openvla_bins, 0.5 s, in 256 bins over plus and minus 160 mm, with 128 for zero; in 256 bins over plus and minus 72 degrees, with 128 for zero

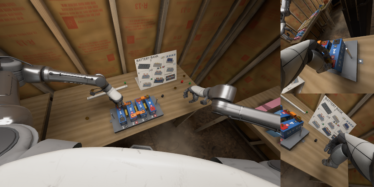R 340 38 663, 0 57 82, -36 -77 53, 28, tips 15 29 134, 26 73 135, 7 73 135, -11 43 71. L -169 84 712, 1 56 83, -87 -40 28, 14, tips 16 -36 134, 26 -68 135, 5 -65 135, -12 -47 60. Base. Head 5 55. Camera 760, 0 -57 -82

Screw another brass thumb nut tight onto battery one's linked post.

128 128 128 128 128 128 69 128 128 128 128 128 128 128 128 128 128 128 128 128 128 128 128 184 208 0 127 127 127 128 129 128 128 128 128 128 128 128 128 128 128 128 128
